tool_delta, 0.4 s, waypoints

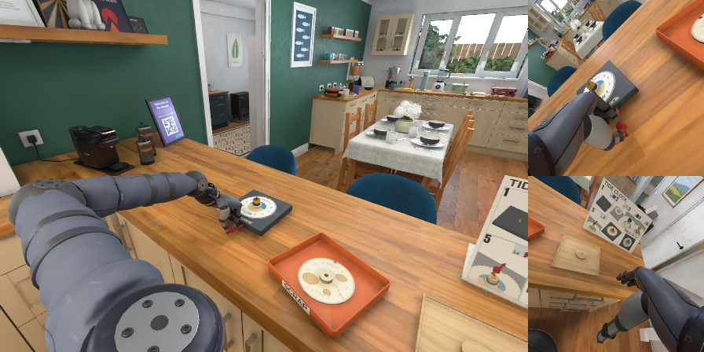R 302 305 20, 0 100 0, 87 0 49, 96, tips 15 -12 123, 21 106 124, 4 106 125, -13 107 122, -28 104 102. L -107 507 641, -1 100 0, -71 0 -70, 5, tips 15 -30 124, 16 -57 126, 7 -43 69, -10 -40 61, -21 -39 56. Camera 548, 0 45 89, 100 0 0

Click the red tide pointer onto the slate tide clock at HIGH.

R500500500 L482433449500499493495t501487496i502512496m500500497r500499497l500500497
